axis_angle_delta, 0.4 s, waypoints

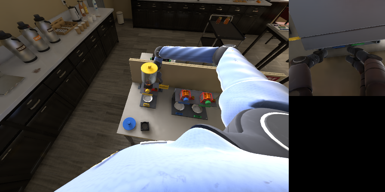R 787 -322 119, 0 0 -100, 59 80 0, 57, tips 0 -40 176, 15 39 178, -15 39 178. Base. Head -15 56. Camera 127 -26 930, 54 -14 -83, -26 -97 0

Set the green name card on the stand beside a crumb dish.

position: 3.9 7.4 0.3; rotation: 0.31 0.95 -0.05 0.6; gripper: 5.7; thumb: 0.0 -0.1 0.0; index: 0.0 0.0 0.0; middle: 0.0 0.0 0.0
base: 0.0 0.0 0.0
